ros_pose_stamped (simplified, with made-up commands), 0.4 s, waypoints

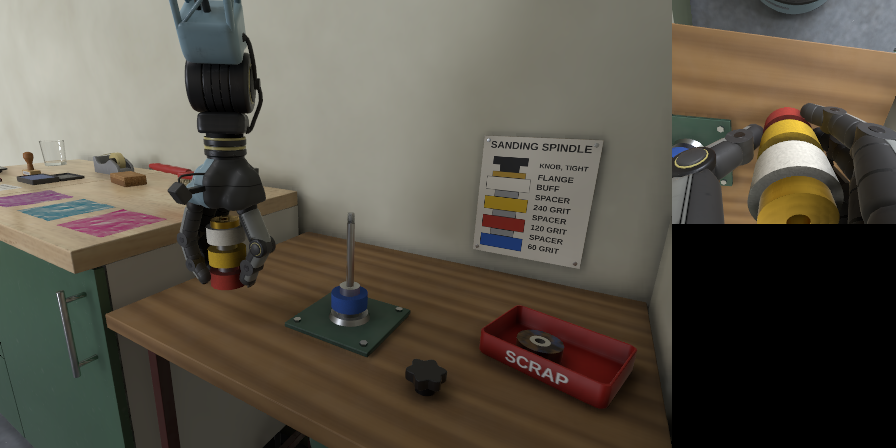R 643 138 88, -1 2 -100, -27 96 3, 52, tips 0 -34 175, 30 26 177, 0 41 179, -30 26 177. Base. Camera 343 -402 335, 67 68 -28, 71 -70 0
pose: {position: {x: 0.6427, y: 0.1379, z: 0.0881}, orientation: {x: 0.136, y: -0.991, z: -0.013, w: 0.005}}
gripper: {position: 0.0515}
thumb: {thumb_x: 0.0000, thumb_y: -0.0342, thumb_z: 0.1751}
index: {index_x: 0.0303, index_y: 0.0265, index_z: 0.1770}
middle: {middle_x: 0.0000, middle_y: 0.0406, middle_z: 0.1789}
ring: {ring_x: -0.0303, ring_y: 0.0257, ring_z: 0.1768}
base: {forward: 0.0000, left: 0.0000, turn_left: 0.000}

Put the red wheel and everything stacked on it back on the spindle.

pose: {position: {x: 0.7176, y: 0.0552, z: 0.1925}, orientation: {x: 0.004, y: -1.000, z: -0.013, w: 0.006}}
gripper: {position: 0.0370}
thumb: {thumb_x: 0.0000, thumb_y: -0.0171, thumb_z: 0.1697}
index: {index_x: 0.0303, index_y: 0.0207, index_z: 0.1754}
middle: {middle_x: 0.0000, middle_y: 0.0211, middle_z: 0.1752}
ring: {ring_x: -0.0303, ring_y: 0.0215, ring_z: 0.1754}
base: {forward: -0.0001, left: 0.0000, turn_left: 0.000}
